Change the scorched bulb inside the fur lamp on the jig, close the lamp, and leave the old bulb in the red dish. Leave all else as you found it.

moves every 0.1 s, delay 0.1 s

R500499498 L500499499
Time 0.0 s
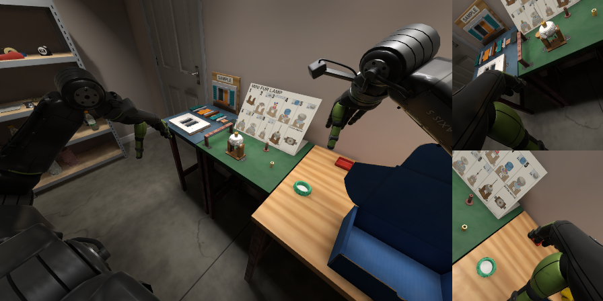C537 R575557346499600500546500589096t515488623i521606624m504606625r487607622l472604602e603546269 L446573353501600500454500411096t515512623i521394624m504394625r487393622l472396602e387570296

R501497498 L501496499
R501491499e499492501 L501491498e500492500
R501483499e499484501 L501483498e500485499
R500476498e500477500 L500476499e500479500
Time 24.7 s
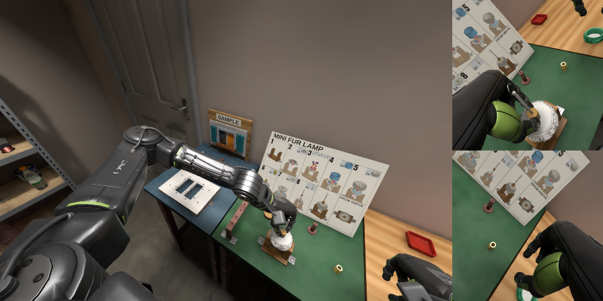C537 R596616277500600500540500592014t515526624i515567626m506544574r490540566l479539559e629566190 L546625309510596474407500463005t516468624i516441626m507455562r490457556l478458551e446562338

L498501499500483500500
L498501499501481501500
L498501498501479501500
L498501498500477501500e516512499
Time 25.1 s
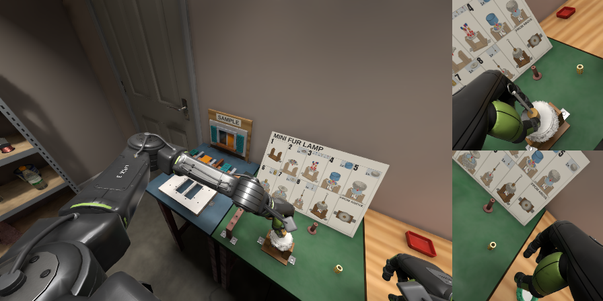C537 R596616277500600500540500592014t515526624i515567626m506544574r490540566l479539559e629566190 L546625310517596478420500440005t517468624i516441626m507455562r490457556l478458551e448568337

L498502498500473501500
L498502498500469501500t501486495i502513495e529513498
L498502497501466501500
L498502497501463501500
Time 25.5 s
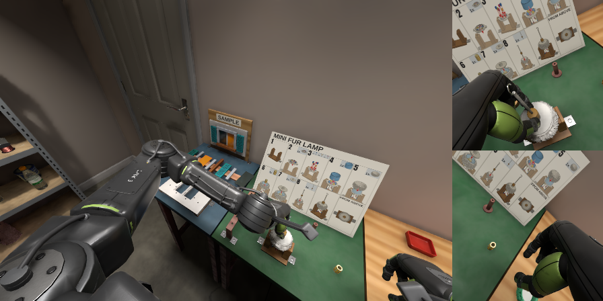C537 R596616277500600500540500592014t515526624i515567626m506544574r490540566l479539559e629566190 L546625310524596485449500414005t516468624i516441626m507455562r490457556l478458551e456573337

L498502496500460501500e546521487
L498502496500459501500e549510486
L499501496500460501500e550488489
L500500496501463501500e548470491
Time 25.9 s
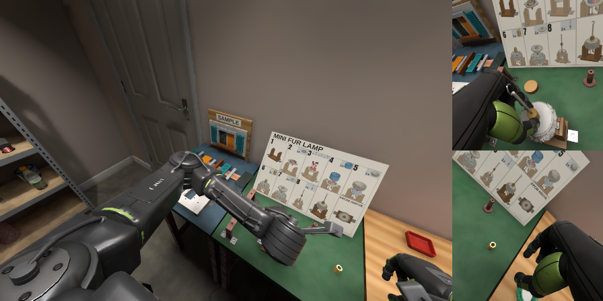C537 R596617277500600500540500592014t515526624i515567626m506544574r490540566l479539559e629566190 L546625309528596501505499400005t516468624i516441625m507455562r490457556l478458551e475579333

L500500497501472501500e537468492
L499500498500482501500e522479494
L499500499499491501500
hold
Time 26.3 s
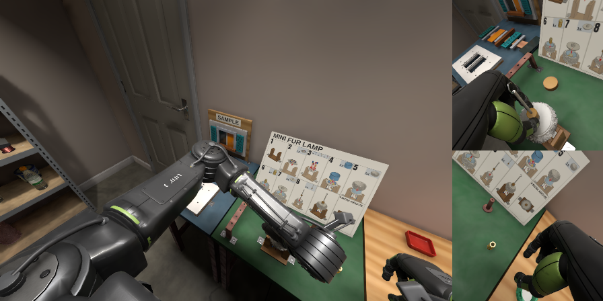C537 R596616277500600500540500592014t515526624i515567626m506544574r490540566l479539559e628566190 L546625309525596513546500411005t515468624i516441625m507455562r490457556l478458551e489568330

hold
L498500499500500500500
hold
hold
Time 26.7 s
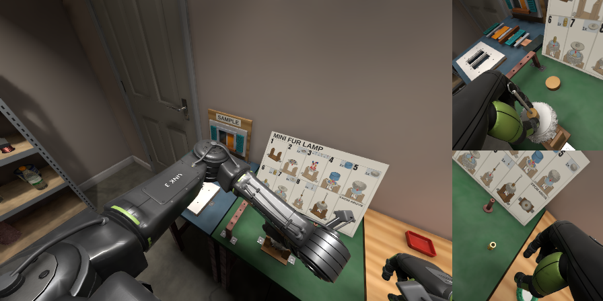C537 R596616277500600500540500592014t515526624i515567626m506544574r490540566l479539559e629566190 L546625309525596514548500413005t515468624i516441625m507455562r490457556l478458551e490568329

L499500499t501490497i501510497
Lt500496499i500503499
Lt500501500i500499500
Lt500503500i499497500
Lt500505500i499495500
Lt500507500i499491500m500501505r500502503l501502502
